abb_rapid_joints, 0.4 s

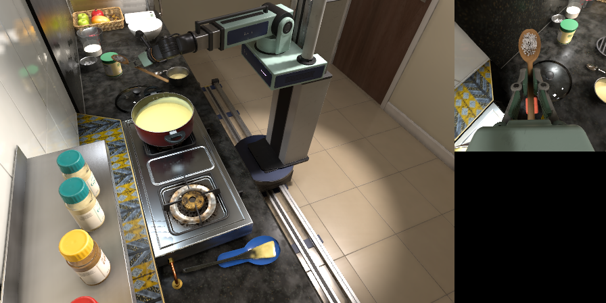R joints -12 91 30 40 -54 -64 -105, 702 -34 289, 58 -62 -52, -75 -66 -6, 9. Torso joints 704. Base. Camera 774 1197 996, -26 -63 -73, -93 37 1
MoveAbsJ [-11.8,91.4,29.9,40.2,-54.1,-64.5,-105.0], vmax, fine, tool0;
g_MoveTo 9.5;
Set_torso [703.9];
Set_base [0.0,0.0,0.0];

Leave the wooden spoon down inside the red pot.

MoveAbsJ [-22.4,91.7,11.2,21.2,-53.7,-66.6,-103.9], vmax, fine, tool0;
g_MoveTo 0.0;
Set_base [0.0,-0.1,0.0];
